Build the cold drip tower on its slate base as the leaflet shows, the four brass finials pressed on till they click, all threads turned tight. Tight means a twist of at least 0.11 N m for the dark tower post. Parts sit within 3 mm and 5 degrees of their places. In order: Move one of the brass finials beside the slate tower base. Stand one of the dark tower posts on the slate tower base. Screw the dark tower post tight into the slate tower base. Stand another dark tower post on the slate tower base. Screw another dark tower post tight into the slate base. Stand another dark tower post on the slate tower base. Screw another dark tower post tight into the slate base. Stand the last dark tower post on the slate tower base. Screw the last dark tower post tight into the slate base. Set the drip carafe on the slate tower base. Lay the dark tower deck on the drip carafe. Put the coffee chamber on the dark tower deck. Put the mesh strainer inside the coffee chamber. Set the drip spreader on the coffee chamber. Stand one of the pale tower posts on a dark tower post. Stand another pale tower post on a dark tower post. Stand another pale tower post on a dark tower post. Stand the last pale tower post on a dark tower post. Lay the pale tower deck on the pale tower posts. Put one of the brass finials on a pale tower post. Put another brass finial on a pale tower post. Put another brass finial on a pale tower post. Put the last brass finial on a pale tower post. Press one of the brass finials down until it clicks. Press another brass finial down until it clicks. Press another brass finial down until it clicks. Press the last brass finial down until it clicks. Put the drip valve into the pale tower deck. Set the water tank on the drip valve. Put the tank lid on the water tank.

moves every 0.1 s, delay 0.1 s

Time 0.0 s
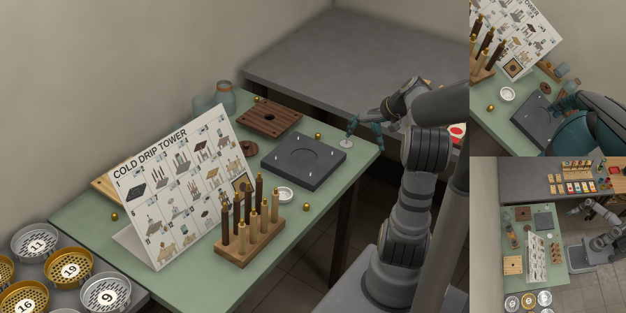C539 R585747566500600500422500563080t513490603i518589604m503590605e592684477

hold
R500497501
R500490501e500491500
R500483501e500482500
R499479500e500477500
R499484500e500481500
R499491500
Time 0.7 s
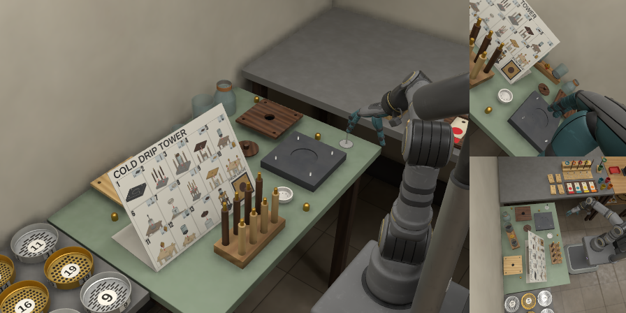C539 R586742566500600500422500563080t513490603i518589604m503590605e592680477

hold
hold
hold
hold
B501499500
B505495500
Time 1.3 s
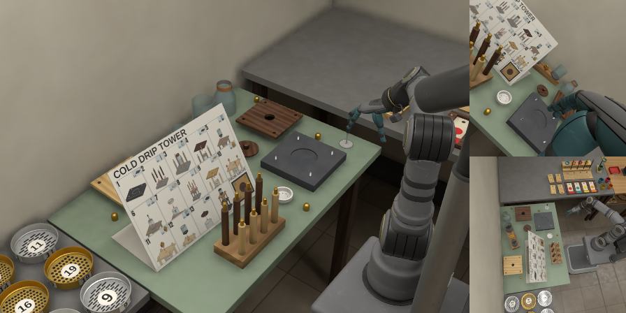C539 R585740566500600500422500563080t513490603i518589604m503590605e592677477

B512487501
B520478501
B528470501
B534463501
B540457502
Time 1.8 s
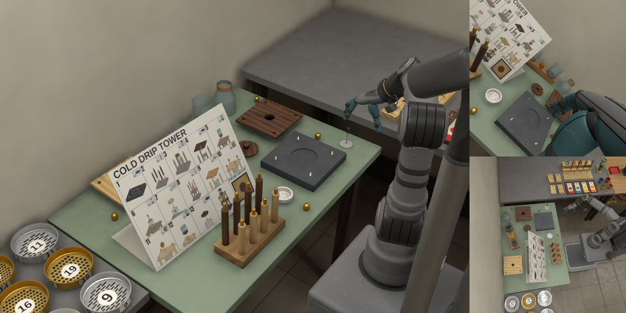C539 R584740579500600500422500563080t513490603i518589604m503590605e591677488

R500500502 B544452503
B547449503
B549448503
B549448502
B547449502
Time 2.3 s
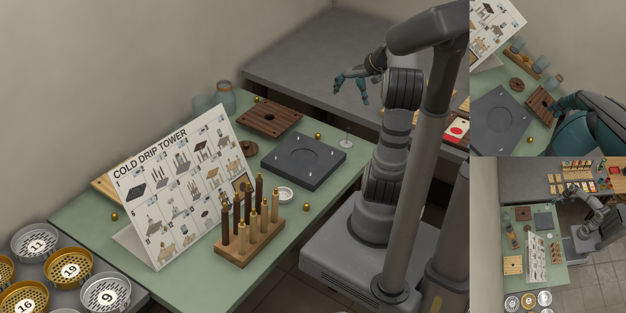C539 R581740613500600500421500562080t513490603i518589604m503590605e589677520

B544452502
B541456502
B536462502
B529469502
B521476501
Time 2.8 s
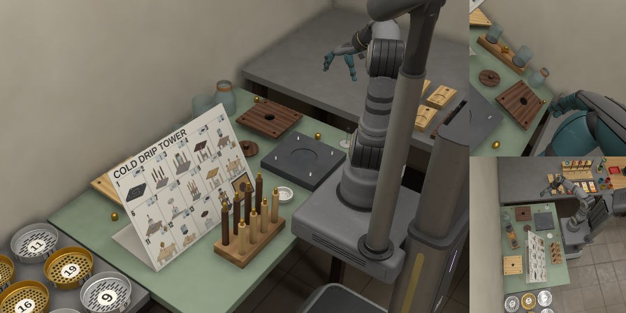C539 R578740643500600500421500561080t513490603i518589604m503590605e586677552

B514485500
B506493500
hold
hold
hold
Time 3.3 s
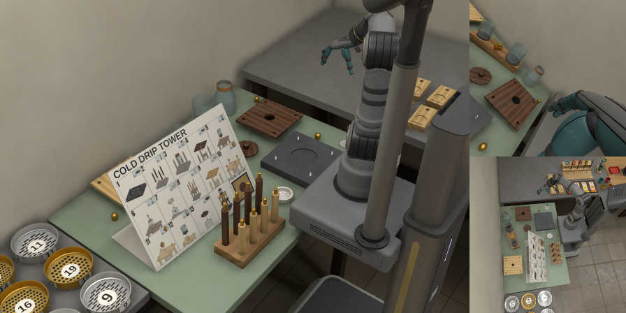C539 R577740650500600500421500561080t513490603i518589604m503590605e585677562

hold
hold
hold
Ri501500500m501500500
Ri502500500
Rm502500500
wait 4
R495500505500501500500t500502501i500495501m500497500
R490500510501502499500t500508501i500489501m500492500
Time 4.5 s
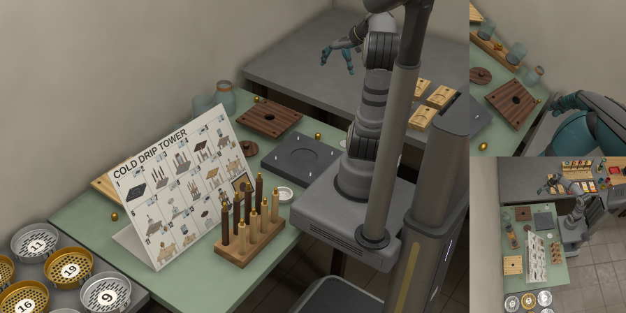C539 R577740650500600500421500561080t513490603i520589604m505590605e585677561

R479500520501503499500t500512501i500486501m500488500
R471500529502505498500t500512501i500488500m500488500
R462500538502506498500i500489500m500488500
R458500542503508497500t500506499i500489500m500488500
R455500544503508497500t500503498i500490500m500488500
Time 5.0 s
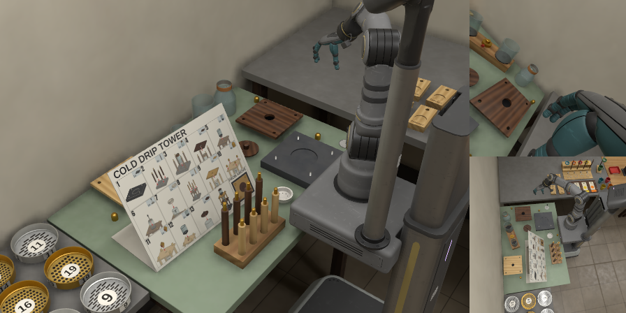C539 R568740659502600502424501566058t513503606i520572605m505575605e586677567

R454500545503508497500t500506499i500495500m500493500
R453500545503508497500t500510500i500496500m500495500
R454501546503508497500t500504500i500497499
R454504545504509497500t501520497i499488498m500489497
R455509544504509497500t500502500i500499500m500498500
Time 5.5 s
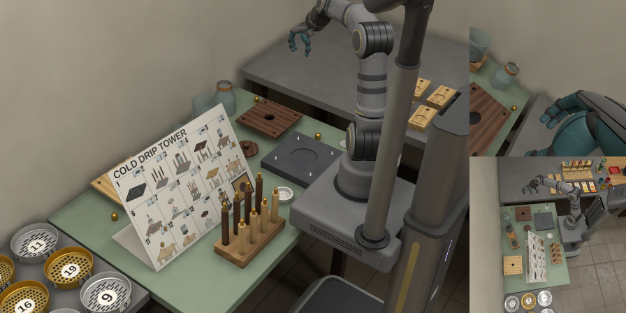C539 R549740679508600504433502574038t513512605i520562605m505564605e584681584

R457517542504509497500t500503500i501500500m500498500
R459526540504509497500i501506501m500504501
R465538535504510496500
R470546529503510496500
R477553522503509496500
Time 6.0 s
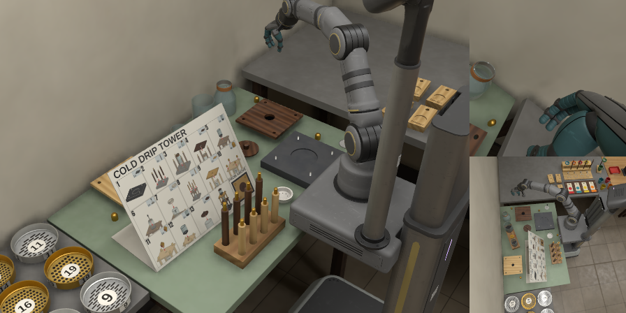C539 R530749697513599508444501583031t513517604i520561605m505561605e572693601

R482557518503508496500
R485560515503508496500
R486561514503508496500
R487561513503508497500
R487560513502508497500
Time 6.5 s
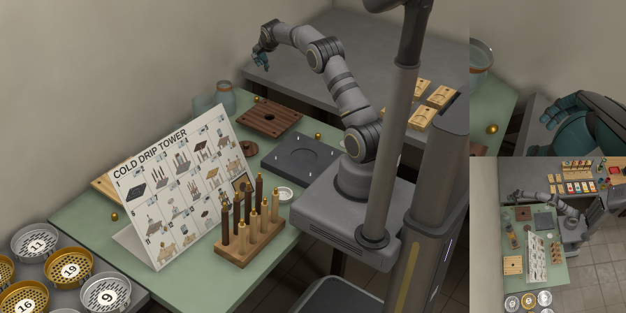C539 R522773705520598509456501590032t513517604i520562605m505562605e559708610

R489556511502506497500
R491550508501505498500
R495538504
R498526502501501500500
R500513501
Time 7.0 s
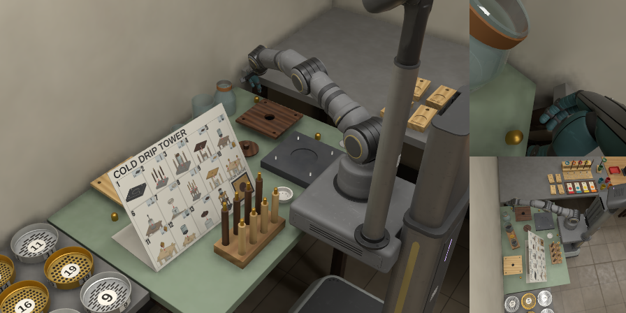C539 R517797709524597508464501593032t513517604i520562605m505562605e551728614

hold
hold
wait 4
R501499500
hold
hold
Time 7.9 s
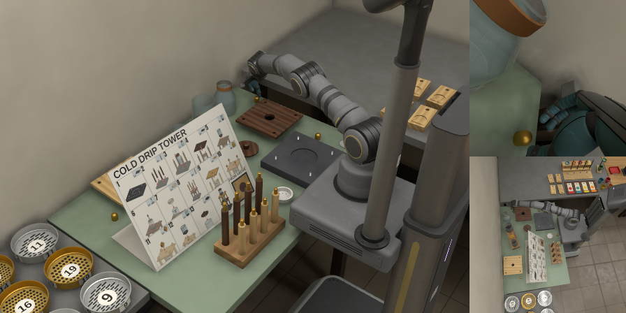C539 R517800709524597509464500593032t513517604i520562605m505562605e551730615

R500499500
hold
R500500500
R500503500
R501507500
R501514500
R501518499
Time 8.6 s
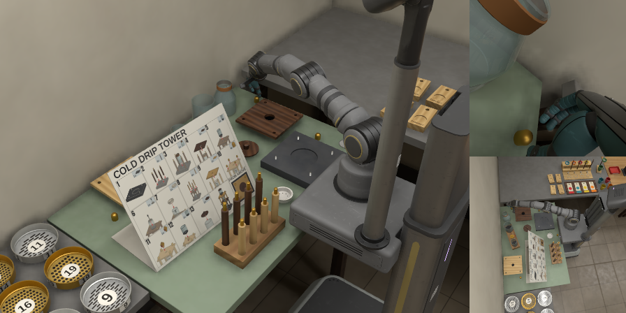C539 R518801709524597509464500593032t513517604i520562605m505562605e551730615

R500518499
R500514499
hold
R500503500500501500500
hold
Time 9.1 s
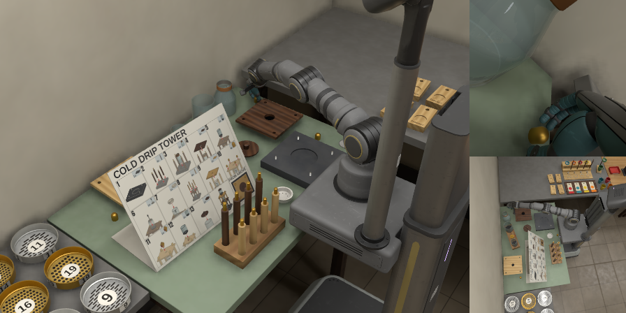C539 R518808709524597509464500593032t513517604i520562605m505562605e551734615

hold
hold
Rt500503500i500497500m500498500
Rt500505500i500495500m500495500
Rt500505500i500494500
Rt500505500i500494500m500495500
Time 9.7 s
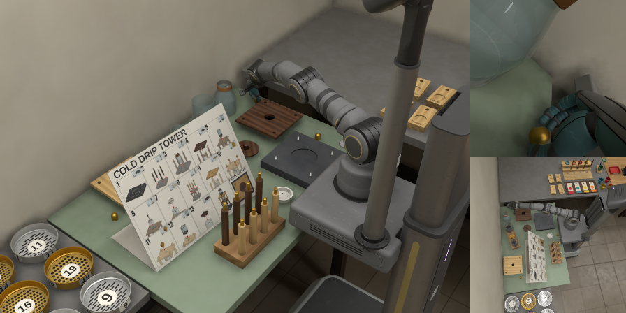C539 R518808709524597509465500594026t513520604i520559605m505559605e550735615

Rt500504500i500495500m500495500
Rt500504500i500496500
Rt500505499i499497499m500498499
Rt502519493i498490496m499492496
R501499500t503530485i497484493m499487493
